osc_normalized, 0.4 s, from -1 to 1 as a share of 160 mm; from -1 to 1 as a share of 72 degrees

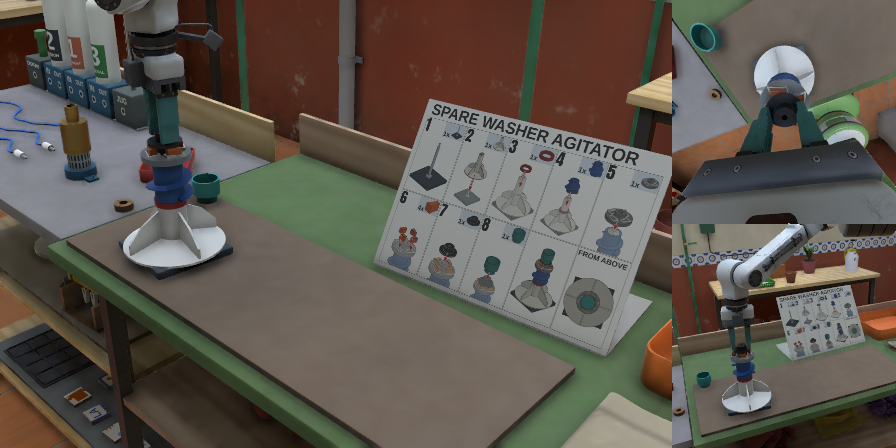R 662 203 223, 0 0 -100, -22 -98 0, 36. Base. Camera 39 -763 635, 64 62 -46, 69 -72 1

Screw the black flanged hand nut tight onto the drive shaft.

[-0.001, 0.001, -0.004, -0.001, 0.000, 0.004, 1.00, 0.000, 0.000, 0.000]
